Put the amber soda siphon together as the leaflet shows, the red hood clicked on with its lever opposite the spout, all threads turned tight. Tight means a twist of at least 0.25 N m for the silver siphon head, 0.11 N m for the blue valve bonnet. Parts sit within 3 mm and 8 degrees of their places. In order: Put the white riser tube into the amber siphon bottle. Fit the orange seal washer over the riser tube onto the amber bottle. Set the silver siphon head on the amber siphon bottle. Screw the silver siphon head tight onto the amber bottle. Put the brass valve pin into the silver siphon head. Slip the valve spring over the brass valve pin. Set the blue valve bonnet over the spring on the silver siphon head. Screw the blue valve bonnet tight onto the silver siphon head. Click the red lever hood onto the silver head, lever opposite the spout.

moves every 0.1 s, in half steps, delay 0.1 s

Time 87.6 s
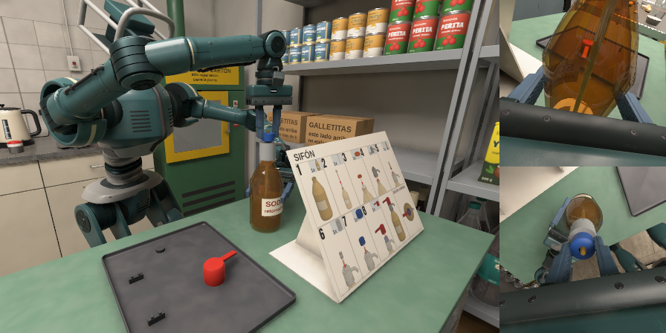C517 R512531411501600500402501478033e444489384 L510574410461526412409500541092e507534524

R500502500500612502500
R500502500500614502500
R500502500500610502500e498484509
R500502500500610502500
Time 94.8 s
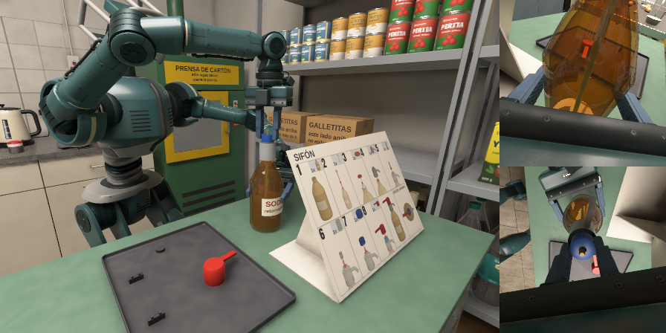C517 R512531411501600499576499435033e440476392 L510574410461526412409500541092e507534524

R498504500500566502500
hold
hold
hold
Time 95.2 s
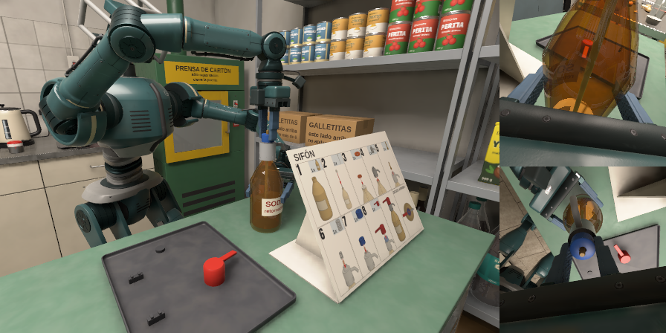C517 R512531411500600499554499416033e440475393 L510574410461526412409500541092e507534524

hold
hold
hold
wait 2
R500500500500454500500
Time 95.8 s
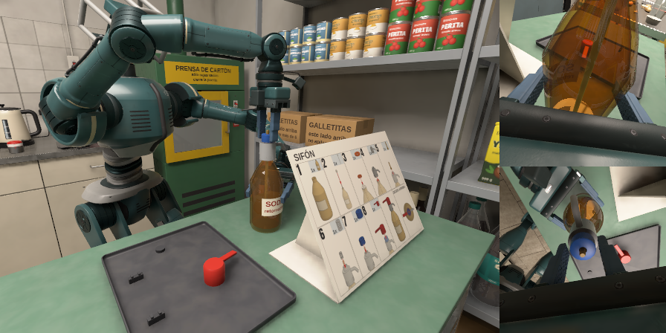C517 R512532411500600500554500416043e440475393 L510574410461526412409500541092e507534524

R500500500502410500500
R502500500502394500500
R502498500500392500500
R500498500500388500500
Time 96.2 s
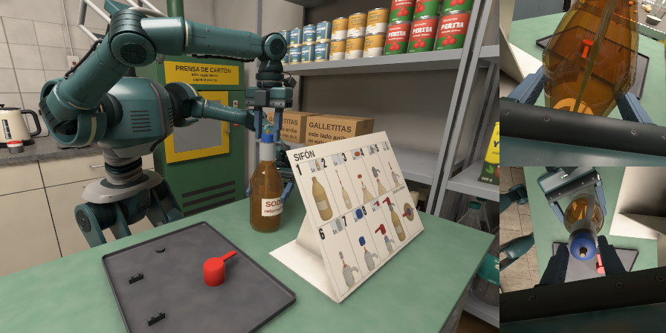C517 R512532411500600500593500465043e441479390 L510574410461526412409500541092e507534524

R500500500502390500500
R500500500502390500500
R502500502500390500500e501510496
R502500502500390498500
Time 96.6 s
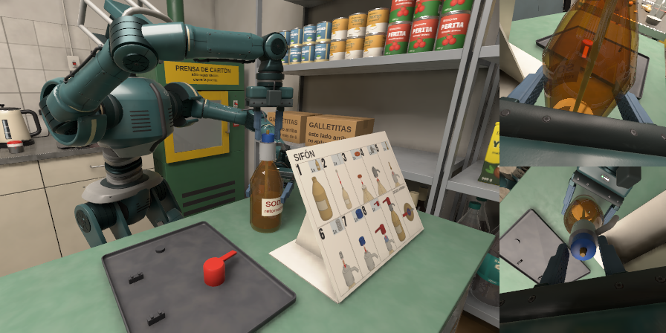C517 R512531411500600499589501545043e442482388 L510574410461526412409500541092e507534524

R500500500500390500500
R500500500502390500500
R500500502502390500500
R500500500500390500500
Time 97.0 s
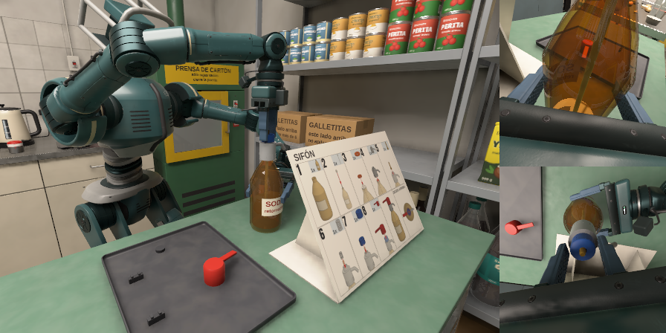C517 R512532411500600499527500596043e443485386 L510574410461526412409500541092e507534524

R500498500500390500500
R500500500502390500500
R500500502502390500500e501506496
R500500502500392498500
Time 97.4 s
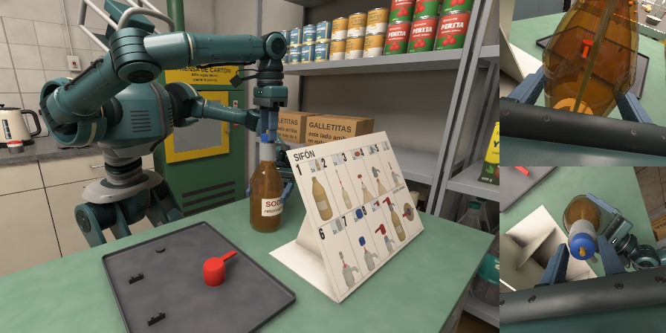C517 R512532411500600500448500585043e443487385 L510574410461526412409500541092e507533524

R500500502500390498500
R500500500500390500500
R500500498500390500500
R500500500500390500500
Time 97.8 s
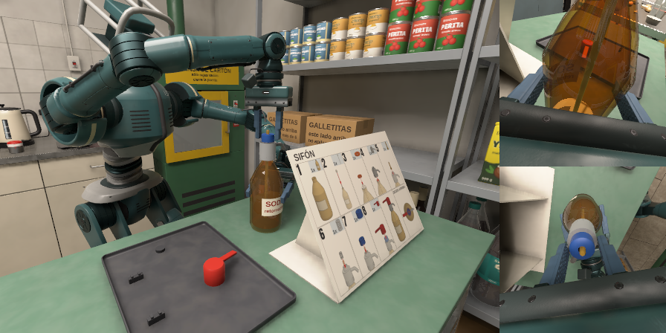C517 R512531411501600500402501520043e444489384 L510574410461526412409500541092e506533524

R498500500500398500460
R500500500500436500460
R500500500500476500460
hold
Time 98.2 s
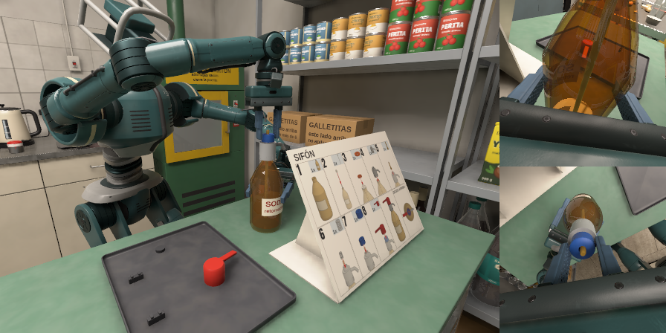C517 R512531411501600500408501462033e444491384 L510574410461526412409500541092e506533524

R500502500500508500500
R500502500500546500500
R500502500500588500500
R500502500500608500500e495486503
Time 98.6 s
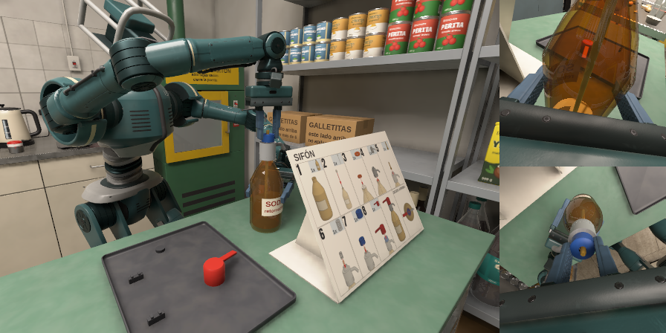C517 R512531411501600500401501484032e444490384 L510574410461526412409500541092e506533524

R500502500500610502500
R500502500500610502500
R500502500500612500500
R500502500500612500500
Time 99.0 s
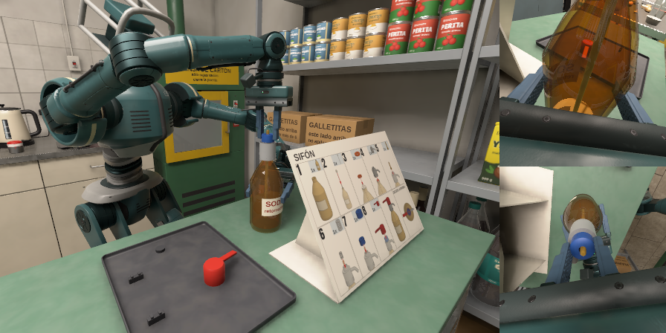C517 R512531411501600499421501561032e443487385 L510574410461526412409500541092e507534524

R500502500500612502500
R500502500500610502500e498484511
R500502500500610500500
R500502500500610500500
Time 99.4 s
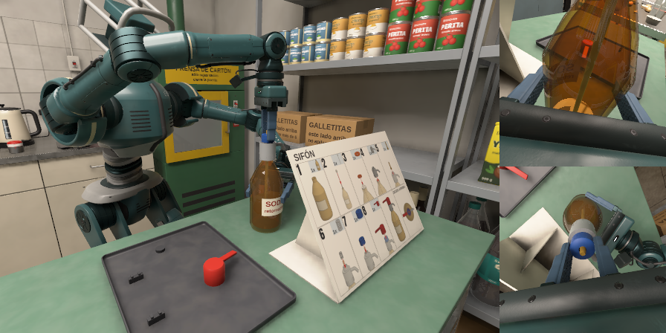C517 R512531411501600499493501600032e442484386 L510574410461526412409500541092e507534524

R498504500500610502500
R498504500500612502500
R498504500500610502500
R498504500500612502500
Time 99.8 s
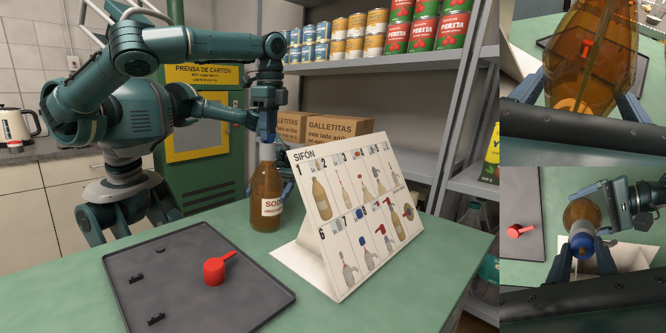C517 R512531411501600499569500572032e442482388 L510574410461526412409500541092e507534524

R498504500498610502500
R498504500498610502500
R498504500500612502500e497484513
R498504500498610502500
